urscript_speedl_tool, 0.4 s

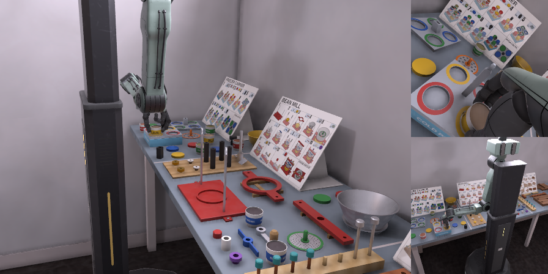R -229 518 1834, 0 100 -1, 93 1 36, 44, tips 20 24 149, 31 86 150, 8 87 150, -14 51 67. Base. Camera 600, 1 29 96, 100 -2 0

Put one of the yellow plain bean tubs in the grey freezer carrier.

speedl(in_tool([0.001, -0.001, 0.002, 0.00, 0.00, 0.00]), a=5)
rq_move(161)
set_thumb([-0.003, -0.033, 0.005])
set_index([0.003, 0.015, 0.002])
set_middle([0.000, 0.018, 0.005])
set_ring([0.000, 0.000, 0.000])
set_base([0.000, 0.000, 0.000])
